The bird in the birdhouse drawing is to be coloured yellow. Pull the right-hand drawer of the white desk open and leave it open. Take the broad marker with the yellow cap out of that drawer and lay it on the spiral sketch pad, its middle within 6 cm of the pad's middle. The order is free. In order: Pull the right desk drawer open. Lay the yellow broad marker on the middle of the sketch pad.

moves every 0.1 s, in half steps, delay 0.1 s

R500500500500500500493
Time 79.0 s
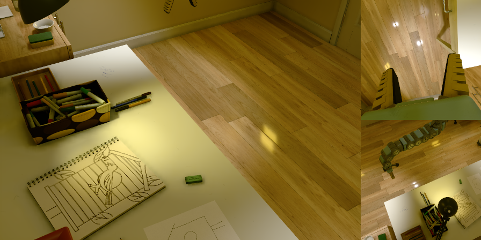C541 R499663595500600500412500452092e533589550

R496516499501498498500
R487538495500496496483
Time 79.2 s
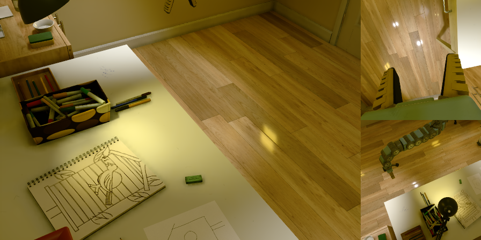C541 R499663595500600500413500452085e533589550

R481564488494496500500
R474582484487496512486
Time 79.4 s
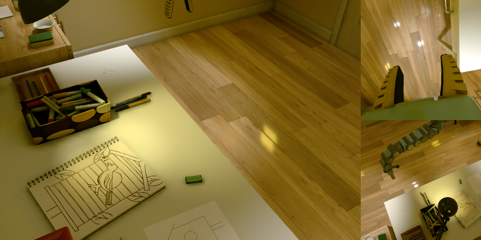C541 R496671594502600498414500450073e532592553

R474590479483496523500
R476586480480498529490
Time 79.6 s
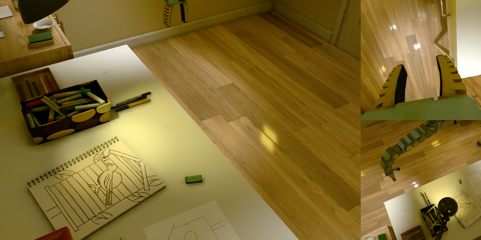C541 R494678592497600493414494449062e532595555

R477576481480500531500
R484568481481500533491
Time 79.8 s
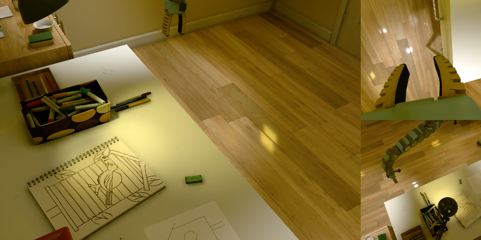C541 R492688590487598485416481449054e536602559

R486562480481502533500
R491556479482502531500
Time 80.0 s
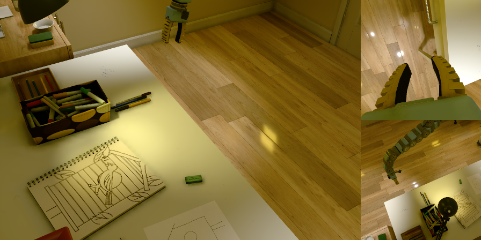C541 R490697586473593476419465452046e543613564

R493550480482502531491
R495548474484502530500
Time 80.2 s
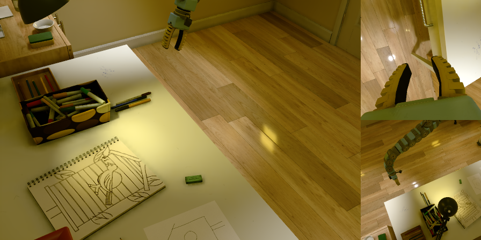C541 R489701584466590472423456454043e546616565

R499546474484504530496
R501546464482504531500e555560513
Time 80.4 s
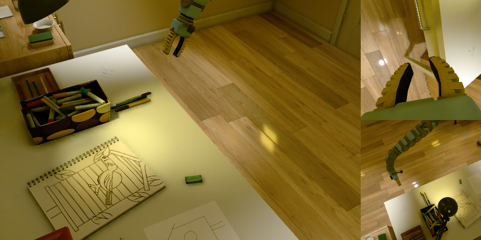C541 R489708580454582465429443459036e554628566

R511542466483504534500e552550516
R514536458482504536500e552548509
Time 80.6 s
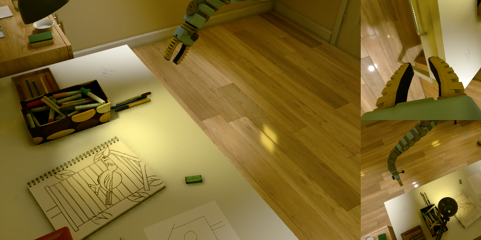C541 R490713576444573460436432464036e560633568

R516532453483504532500e553544507
R522518459487504527500
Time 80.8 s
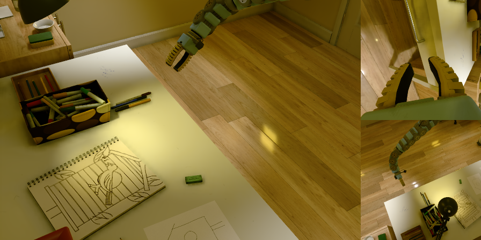C541 R492717571435563457444423470036e565638569

R523506457490504522500
R525502458493504519500
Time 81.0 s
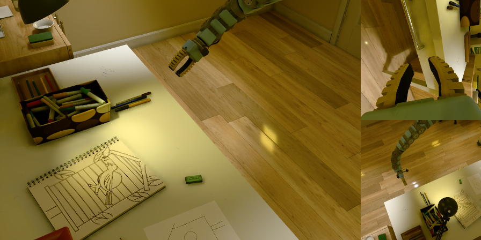C541 R494718567431557456449418473036e568639570

R527494452494504517500
R530488445494504515500
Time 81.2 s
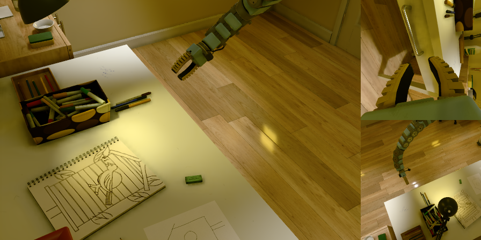C541 R497717560425550456456413477036e575639571

R527486446497502514500
R517486455498502512500
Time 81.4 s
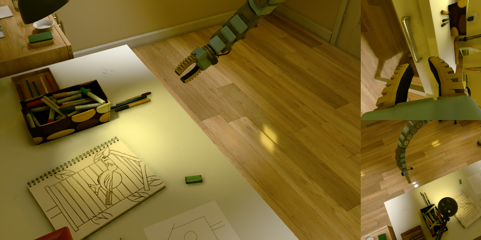C541 R500716554422545457460411478036e580639570

R506488472497502507500
R502492488
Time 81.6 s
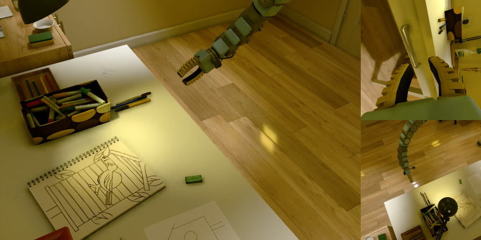C541 R501715551420543458462410479036e582639569

hold
hold
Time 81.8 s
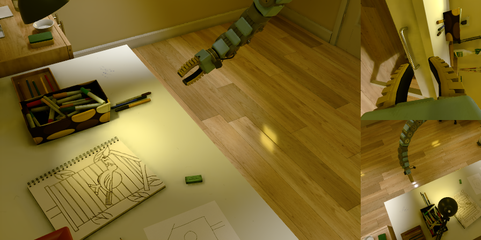C541 R501714550420542457463409480036e583639569

hold
R500506500
